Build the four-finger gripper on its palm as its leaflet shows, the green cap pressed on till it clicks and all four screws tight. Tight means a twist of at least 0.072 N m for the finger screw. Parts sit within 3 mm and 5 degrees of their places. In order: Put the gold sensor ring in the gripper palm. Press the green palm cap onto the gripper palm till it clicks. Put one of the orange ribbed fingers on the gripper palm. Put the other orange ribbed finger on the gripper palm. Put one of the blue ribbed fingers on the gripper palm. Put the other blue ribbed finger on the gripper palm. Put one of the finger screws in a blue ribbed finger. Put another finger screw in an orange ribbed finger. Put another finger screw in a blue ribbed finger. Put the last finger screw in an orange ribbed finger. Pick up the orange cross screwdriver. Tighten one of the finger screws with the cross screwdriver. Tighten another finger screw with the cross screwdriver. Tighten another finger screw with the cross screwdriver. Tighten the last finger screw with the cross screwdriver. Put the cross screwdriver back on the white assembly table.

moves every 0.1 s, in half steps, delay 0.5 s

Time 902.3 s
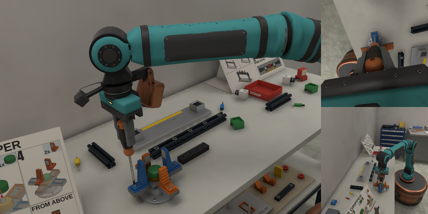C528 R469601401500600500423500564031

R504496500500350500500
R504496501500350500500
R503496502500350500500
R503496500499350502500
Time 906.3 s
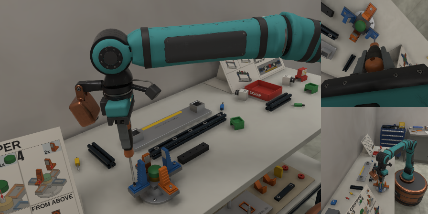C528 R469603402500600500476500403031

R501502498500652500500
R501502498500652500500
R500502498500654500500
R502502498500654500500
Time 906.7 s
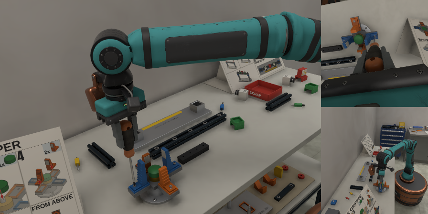C528 R469603401500600500413500450031

R502502499500654500500
R502502499500650500500
R500496500500616500500
R502488501
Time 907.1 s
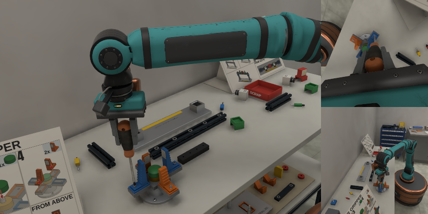C528 R469603401500600500404500528031

R503486499500498500500
R504486500499434502500
R504490500499386502500
R503494499500362500500
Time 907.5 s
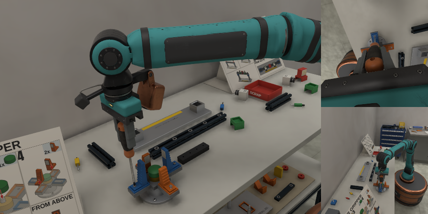C528 R469603401500600500451500587031

R504496498500354500500
R504496499501350502500
R506496499501350502500
R504496501501350502500
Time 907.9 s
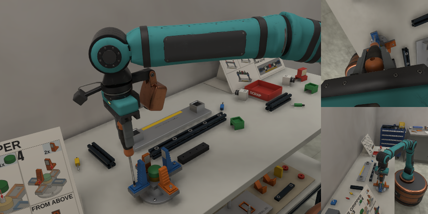C528 R469602401500600500437500578031

R504496500500350500500
R504496500500350500500
R504496501500350500500
R504496500499350502500
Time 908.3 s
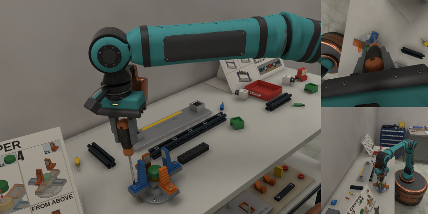C528 R469602401500600500400500509031

R504496501499350502500
R503496500500350500500
R503496501501350502500
R502496501500350500500
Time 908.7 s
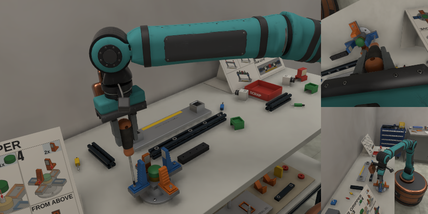C528 R469602401500600500424500435031

R502496502500350500500
R502496502500350500500
R500496500500350500500
R500496500500350500500
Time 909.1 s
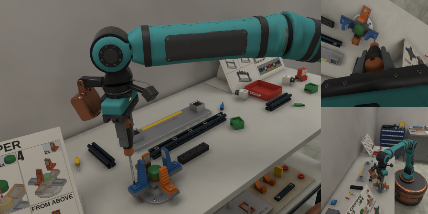C528 R469602401500600500495500400031

R501496499500350500500
R502496499500350500500
R502496499500350500500
R502496500500350500500
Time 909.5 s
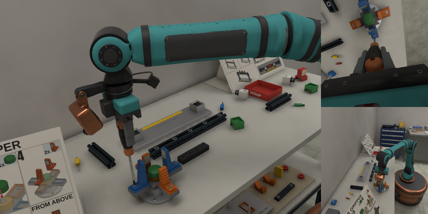C528 R469602402500600500575500434031

R502502500500376500500
R502508498500420500500
R503512499
hold
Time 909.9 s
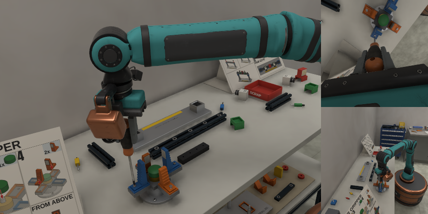C528 R469602402500600500600500499031

hold
hold
hold
R503502499500544500500
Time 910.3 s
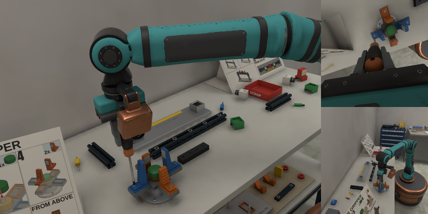C528 R469603402500600500587500550031

R503502499500590500500
R503502499500628500500
R504502500500644500500
R504502501500650500500
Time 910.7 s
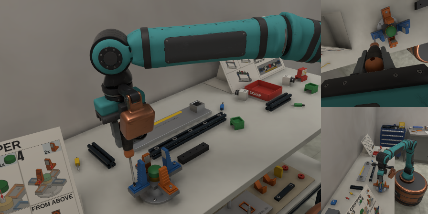C528 R469603402500600500586500551031

R504502500500652500500
R504502499500652500500
R504502498500652500500
R506502498500652500500
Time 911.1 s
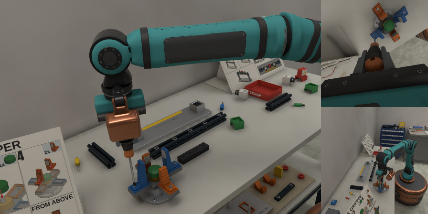C528 R469603402500600500600500500031

R504502499500652500500
R504502498500652500500
R503502497500652500500
R505502497500652500500
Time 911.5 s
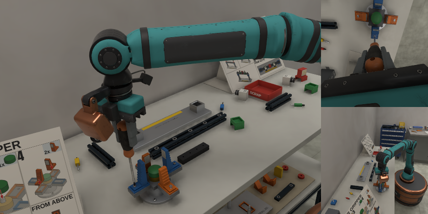C528 R469603402500600500570500428031

R504502498500652500500
R503502497500654500500
R501502497500654500500
R502502496500652500500
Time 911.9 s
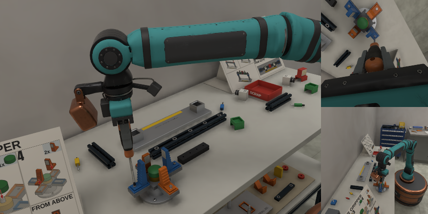C528 R469603402500600500496500400031

R501502499500652500500
R501502498500652500500
R501502498500652500500
R500502498500652500500
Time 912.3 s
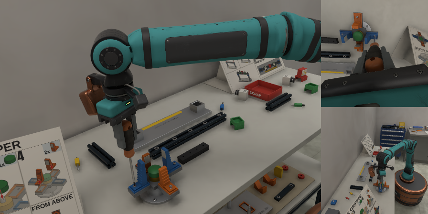C528 R469603401500600500425500434031

R500502498500652500500
R502502499500654500500
R500502500500650500500
R503496500500616500500
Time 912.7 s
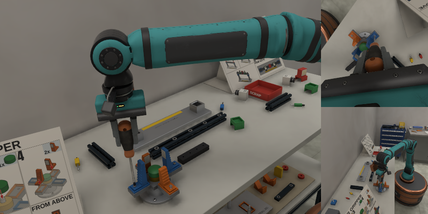C528 R469603401500600500400500508031

R503488500
R503486499500498500500
R504486500500434500500
R504490500499386502500
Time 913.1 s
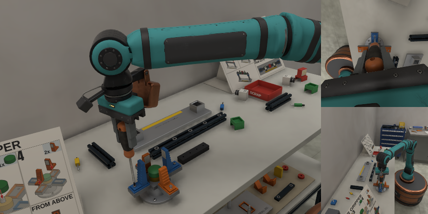C528 R469603401500600500437500578031

R503494499499362502500
R504496498500354500500
R504496499501352502500
R504496500501350502500
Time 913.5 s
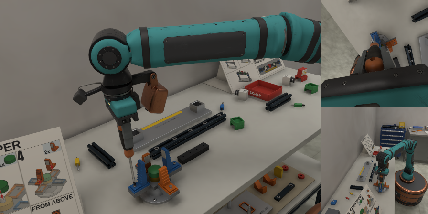C528 R469602401500600500450500587031

R504496501501350502500
R504496502500350500500
R504496500500350500500
R504496501500350500500
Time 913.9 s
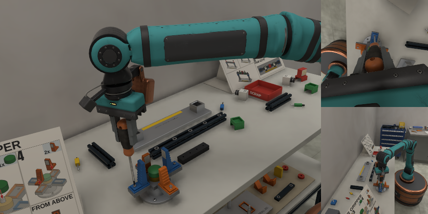C528 R469602401500600500404500529031

R504496500499350502500
R504496501499350502500
R503496500500350500500
R503496501500350500500
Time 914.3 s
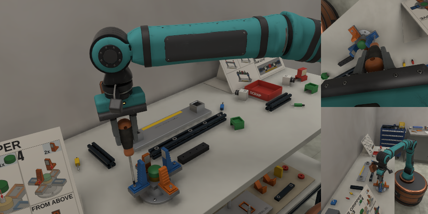C528 R469602401500600500413500451031

R502496499500350500500
R502496500500350502500
R502496500500350502500
R502496501500350500500
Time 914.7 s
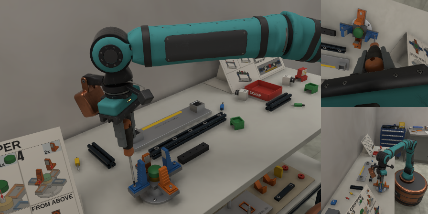C528 R469602401500600500475500403031

R502496501500350500500
R501496501500350500500
R500496500500350500500
R502496499500350500500
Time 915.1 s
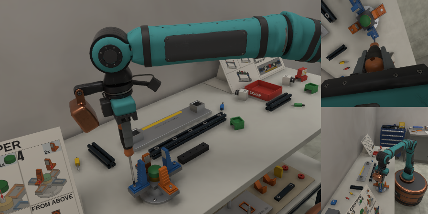C528 R469602401499600500552500415031

R502498498500350500500
R502502498500376500500
R502508498500420500500
R502510501
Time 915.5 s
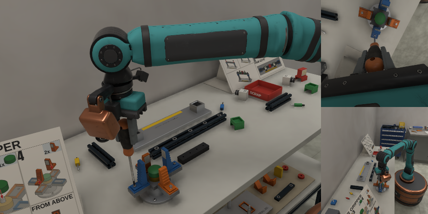C528 R469602402499600500598501479031

hold
R503504499500496500500
hold
hold
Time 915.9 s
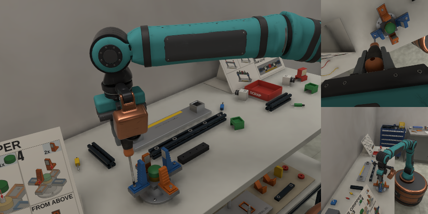C528 R469602401500600499589501546031

R503502499500544500500
R503502499500590500500
R504502500500628500500
R504502500500644500500
R504502501500650500500
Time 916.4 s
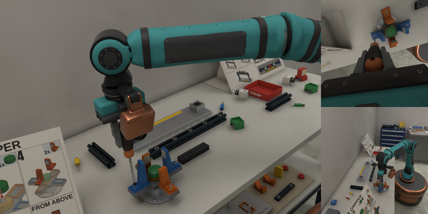C528 R469603402500600500586500551031

R504502500500652500500
R504502499500652500500
R504502498500652500500
R506502498500652500500
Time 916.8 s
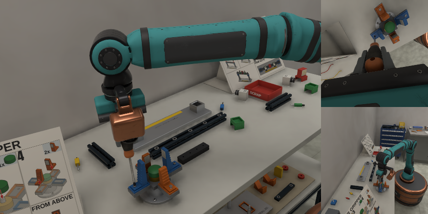C528 R469603402500600500599500510031

R504502499500652500500
R504502498500652500500
R503502497500652500500
R503502496500654500500
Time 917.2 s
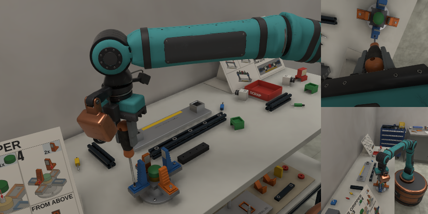C528 R469603402500600500576500436031

R504502496500654500500
R503502497500654500500
R503502496500652500500
R502502499500652500500
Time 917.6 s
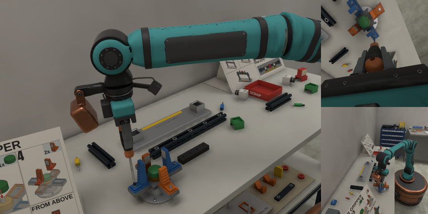C528 R469603402500600500507500400031

R501502499500652500500
R501502498500652500500
R501502498500652500500
R500502498500652500500
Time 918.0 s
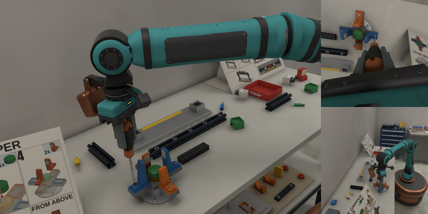C528 R469603401500600500432500427031

R500502498500652500500
R500502500500654500500
R500502500500650500500
R503496500500616500500
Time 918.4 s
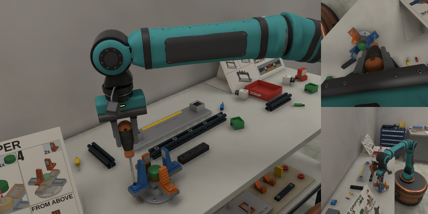C528 R469603401500600500400500498031

R503488500
R503486499500498500500
R503486499500434500500
R504490500499386502500
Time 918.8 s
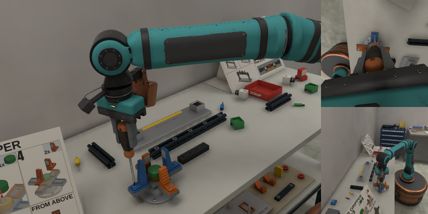C528 R469603401500600500429500571031

R503494499499364502500
R506496499500354503500
R504496499501352502500
R504496500501350502500
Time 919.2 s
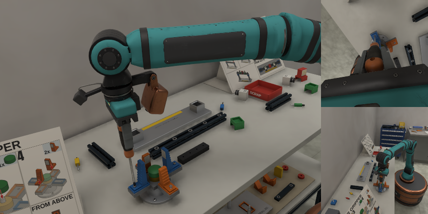C528 R469602401500600500455500589031

R504496501500350500500
R504496500500350500500
R504496500500350500500
R504496499499350502500
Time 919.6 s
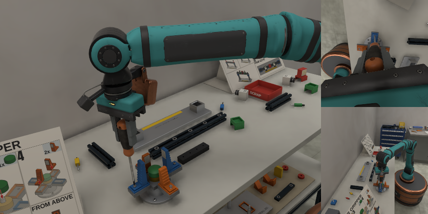C528 R469602401500600500408500539031

R504496500501350503500
R504496501500350503500
R504496502501350502500
R503496501500350500500
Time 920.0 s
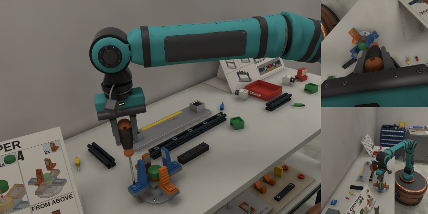C528 R469602401500600500408500460031

R502496501500350500500
R502496500500350500500
R502496500500350500500
R502496501500350500500
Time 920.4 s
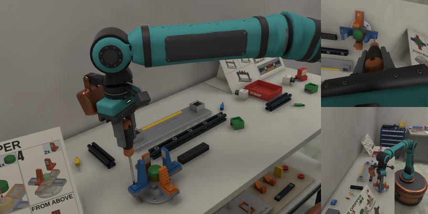C528 R469602401499600500465500406031

R502496501500350500500
R500496500500350500500
R500496500500348500500
R502496499500348500500
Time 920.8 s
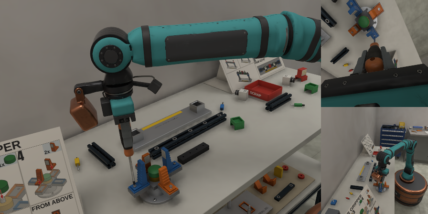C528 R469602402499600500543500410031

R502498500500350500500
R502502498500378500500
R502508498500422500500
R503510499
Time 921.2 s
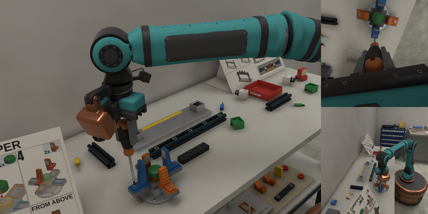C528 R469602402499600500595500469031

hold
R503504499500494500500
hold
hold
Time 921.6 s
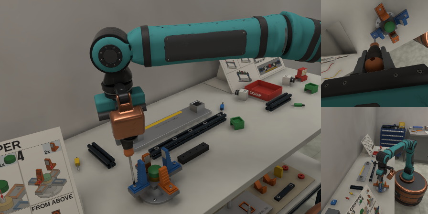C528 R469602402500600499591501542031

hold
R503502499500506500500
R503502499500536500500
R503502499500568500500
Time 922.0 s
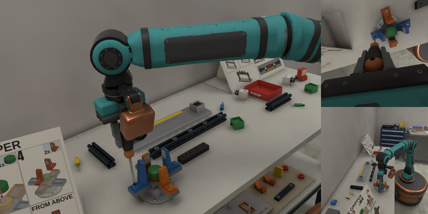C528 R469603402500600500586501551031

R503502499500594500500
R504502500500608500500
R504502499500614500500
R504502501500616500500
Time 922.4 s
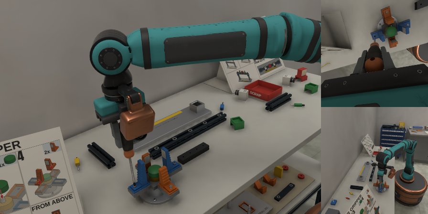C528 R469603402500600500588500548031

R504502500500616500500
R504502499500614500500
R504502499500614500500
R504502500500616500500
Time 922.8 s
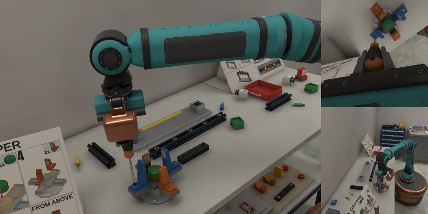C528 R469603402500600500600500498031

R504502499500616500500
R504502499500616500500
R504502498500616500500
R504502497500612500500
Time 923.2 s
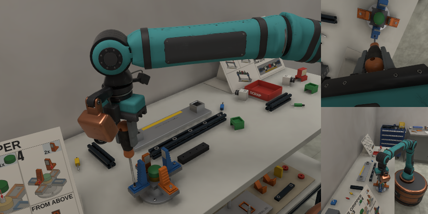C528 R469603402500600500581500442031

R503496499500498500500
hold
hold
hold
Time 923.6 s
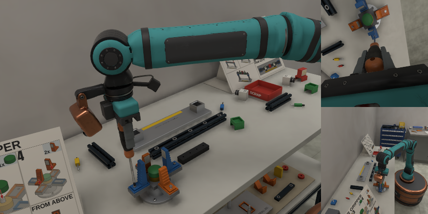C528 R469603402500600500533500406031

hold
hold
R504492499
R504486499
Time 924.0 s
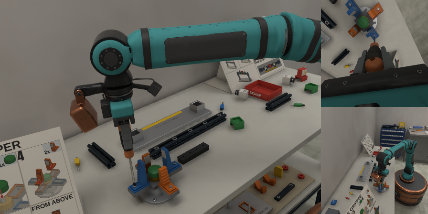C528 R469603402500600500530500404031

R504478499500496500500
R505470498500492500500
R516460485499468502500
R528464472499438502500
R537470461500400500500
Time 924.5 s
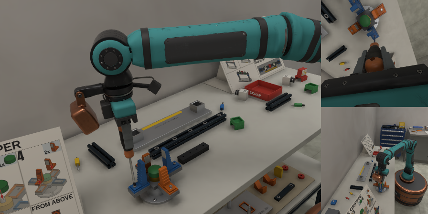C528 R469603402500600500533500406031

R543478457500372500500
R542488461500354500500
R544494468500346500500
R547496476500346500500
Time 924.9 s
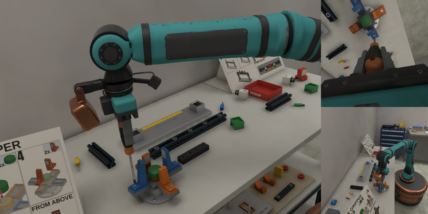C528 R470599401500600500541500409031

R548496486500346500500
R548498498500348500500
R550498506500348500500
R549500517500348500500
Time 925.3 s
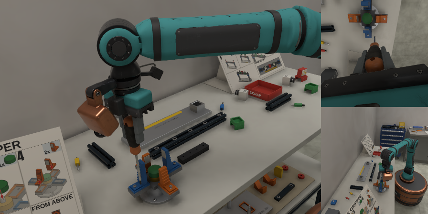C528 R476597394500600500589500454031

R550500524500348500500
R549508528502360501500
R546518529503378500500
R535518521503412501500
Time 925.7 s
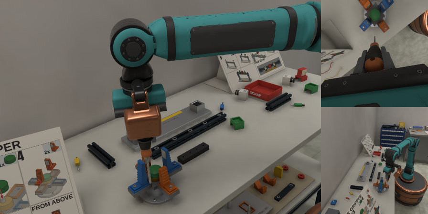C528 R483597392499600500594501534031

R522514513502448499500
hold
R506500501
hold
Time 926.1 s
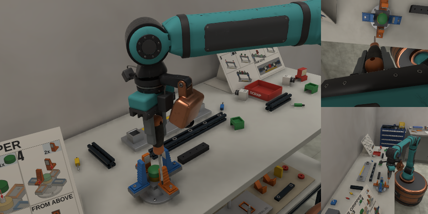C528 R490598396499600499542501591031

hold
R504500498
R503504496
R503506496
